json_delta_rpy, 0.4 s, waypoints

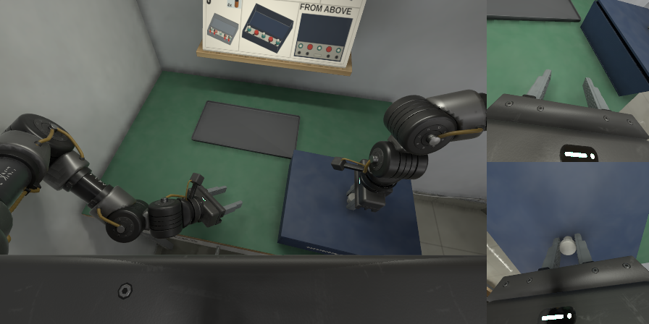R 337 -292 105, -1 0 -100, 97 -22 -1, 27. L 367 40 50, 47 -67 -58, -73 -66 18, 62. Base. Head 0 60. Camera 117 0 689, 50 0 -87, 0 -100 0

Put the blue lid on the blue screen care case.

{"right": {"position": {"x": 0.0, "y": 0.0, "z": -5.6}, "rotation": {"roll": 0.0, "pitch": -0.1, "yaw": 0.0}, "grip": 0.00}, "left": {"position": {"x": -0.1, "y": 0.1, "z": 0.0}}, "head": {"pan": 0.1, "tilt": 0.0}}
